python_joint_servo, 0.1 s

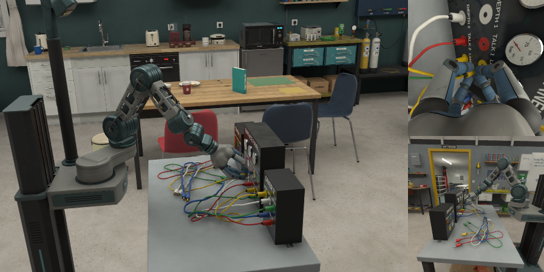R joints -50 86 28 119 -27 -8 14, 653 -45 147, 75 1 -66, 48 -70 53, 11, tips 0 -19 158, 10 0 155, 0 10 154, -23 0 159. Torso joints 589. Base. Camera 348 -1524 862, 9 93 -35, 99 -11 -3
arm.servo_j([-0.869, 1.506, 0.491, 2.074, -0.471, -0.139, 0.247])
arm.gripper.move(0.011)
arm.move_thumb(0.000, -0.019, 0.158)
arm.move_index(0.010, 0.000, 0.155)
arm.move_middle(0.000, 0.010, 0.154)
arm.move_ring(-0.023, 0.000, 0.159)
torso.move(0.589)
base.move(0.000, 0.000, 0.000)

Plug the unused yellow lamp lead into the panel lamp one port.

arm.servo_j([-0.858, 1.484, 0.496, 2.051, -0.464, -0.116, 0.259])
arm.gripper.move(0.000)
arm.move_thumb(-0.001, -0.007, 0.152)
arm.move_index(0.001, 0.000, 0.150)
arm.move_middle(0.000, 0.001, 0.149)
arm.move_ring(0.000, 0.002, 0.147)
